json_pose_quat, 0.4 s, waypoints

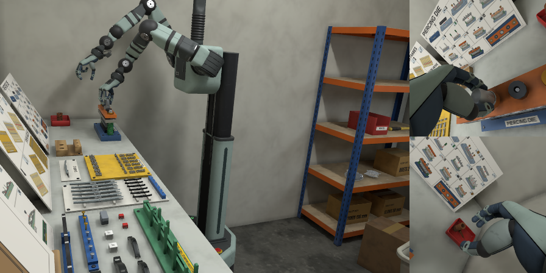R 550 -201 253, 1 0 -100, 100 2 1, 38, tips 13 14 104, 20 65 106, 5 65 105, -8 34 56. L 476 -55 154, 0 -1 -100, -92 -40 1, 20, tips 12 -17 104, 20 -50 106, 5 -51 106, -8 -34 56. Base. Camera 734 1629 470, -41 -87 -26, -91 40 8
{"right": {"position": [0.550, -0.201, 0.253], "rotation": [0.004, 0.701, 0.713, 0.005], "gripper": 0.038, "thumb": [0.013, 0.014, 0.104], "index": [0.020, 0.065, 0.106], "middle": [0.005, 0.065, 0.105], "ring": [-0.008, 0.034, 0.056]}, "left": {"position": [0.476, -0.055, 0.154], "rotation": [0.004, 0.836, -0.548, 0.000], "gripper": 0.020, "thumb": [0.012, -0.017, 0.104], "index": [0.020, -0.050, 0.106], "middle": [0.005, -0.051, 0.106], "ring": [-0.008, -0.034, 0.056]}, "base": [0.000, 0.000, 0.000]}

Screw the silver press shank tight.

{"right": {"index": [0.020, 0.065, 0.105]}, "left": {"position": [0.475, -0.057, 0.154], "rotation": [0.003, 0.712, -0.703, -0.002], "gripper": 0.004, "thumb": [0.013, -0.029, 0.102], "index": [0.019, -0.046, 0.104], "middle": [0.005, -0.044, 0.103], "ring": [-0.008, -0.034, 0.053]}}
